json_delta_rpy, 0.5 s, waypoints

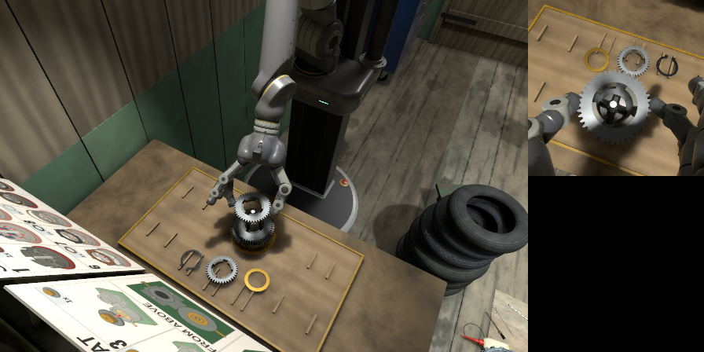R 587 97 151, 61 17 -78, 28 -96 1, 84, tips 0 -56 176, 30 95 176, 0 51 178, -30 95 176. Camera 1004 364 861, -55 -31 -77, -51 86 2

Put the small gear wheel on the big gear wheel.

{"arm": {"position": {"x": 0.5, "y": 1.9, "z": -11.7}, "rotation": {"roll": -0.1, "pitch": 0.1, "yaw": 0.1}, "grip": 0.45, "thumb": {"thumb_x": 0.0, "thumb_y": 21.7, "thumb_z": -2.2}, "index": {"index_x": 0.0, "index_y": 0.3, "index_z": -0.3}, "middle": {"middle_x": 0.0, "middle_y": -32.8, "middle_z": -6.0}, "ring": {"ring_x": 0.0, "ring_y": 0.2, "ring_z": -0.1}}}
